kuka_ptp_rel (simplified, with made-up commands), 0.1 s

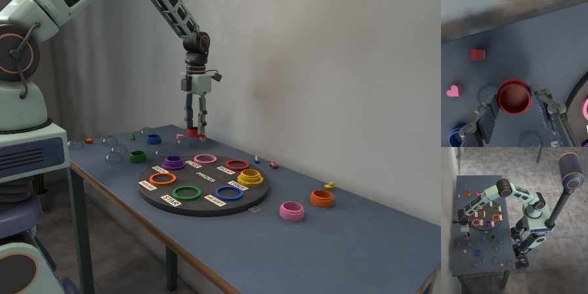R joints -9 48 0 82 0 49 11, 604 99 83, 1 1 -100, -2 -100 -1, 53. Torso joints 416. Base. Camera -142 -792 412, 66 67 -33, 72 -69 4

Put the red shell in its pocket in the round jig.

PTP_REL {A1 2.18, A2 -0.90, A3 0.01, A4 1.60, A5 0.00, A6 -0.69, A7 -2.16}
GRIP(43.2)
